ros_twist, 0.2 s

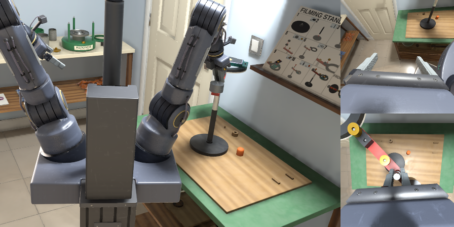R 346 -452 1142, 18 -32 -93, -88 -48 0, 19. L 371 205 1193, 46 -61 -64, -87 -45 -20, 110. Base. Camera -1135 33 1717, 88 -18 -44, -15 -98 10

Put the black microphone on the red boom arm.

right_twist: {linear: {x: 0.000, y: 0.004, z: -0.019}, angular: {x: 0.00, y: 0.00, z: 0.00}}
right_gripper: {position: 0.000}
left_twist: {linear: {x: 0.000, y: 0.000, z: 0.000}, angular: {x: 0.00, y: 0.00, z: 0.00}}
left_gripper: {position: 0.110}
cmd_vel: {linear: {x: 0.000, y: 0.000}, angular: {z: 0.00}}
